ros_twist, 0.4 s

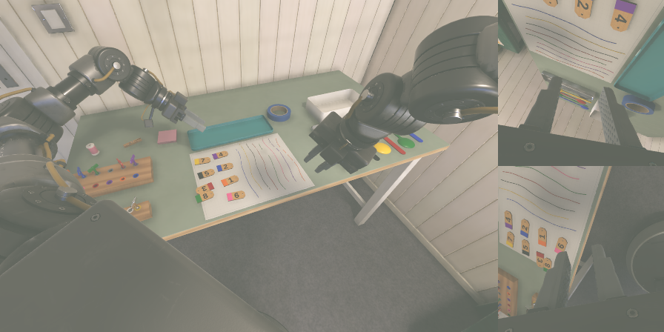R 479 95 231, 12 38 -91, -10 -91 -40, 24. L 504 482 165, 40 -62 -68, 68 70 -24, 41. Camera 117 44 587, 56 36 -74, 54 -84 0

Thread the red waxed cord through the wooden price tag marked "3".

right_twist: {linear: {x: 0.023, y: 0.033, z: 0.018}, angular: {x: 0.37, y: -0.07, z: -0.09}}
right_gripper: {position: 0.024}
left_twist: {linear: {x: 0.151, y: -0.152, z: -0.077}, angular: {x: 0.34, y: -0.36, z: -0.79}}
left_gripper: {position: 0.041}
